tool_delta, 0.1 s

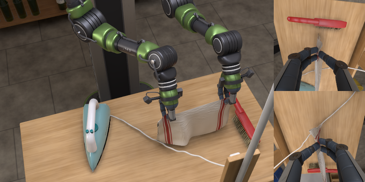R 60 1093 736, 0 100 0, -28 0 96, 0, tips 0 -6 144, 12 6 146, -12 7 145. L 274 1095 798, 0 100 0, 27 0 -96, 0, tips 0 5 146, 12 -11 146, -12 -10 147. Camera 1299, -4 79 61, 100 5 0

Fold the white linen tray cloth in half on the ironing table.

R503500500500501500500t500527483i500479488m500482490 L503500499500501500500t500469479i500523488m500525488
